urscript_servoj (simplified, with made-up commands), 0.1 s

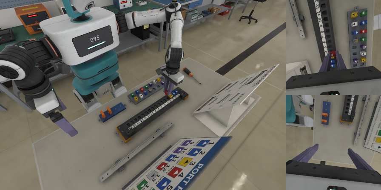R joints 120 67 -98 118 -70 102 -30, 365 -298 248, 0 0 -100, 99 -12 0, 128. L joints 106 40 -115 97 -79 75 136, 478 208 93, -2 0 -100, -99 12 2, 21. Torso joints 348. Base. Camera 750 -260 679, -47 45 -76, 70 71 -1
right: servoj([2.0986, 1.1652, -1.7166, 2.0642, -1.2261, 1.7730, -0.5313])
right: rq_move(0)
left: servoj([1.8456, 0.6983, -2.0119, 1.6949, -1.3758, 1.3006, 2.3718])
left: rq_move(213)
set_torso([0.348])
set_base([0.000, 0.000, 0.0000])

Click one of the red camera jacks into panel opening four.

right: servoj([2.0988, 1.1655, -1.7164, 2.0640, -1.2250, 1.7729, -0.5317])
left: servoj([1.8119, 0.6772, -2.0160, 1.6540, -1.3968, 1.2721, 2.3593])
left: rq_move(255)
set_base([0.000, 0.000, -0.0002])
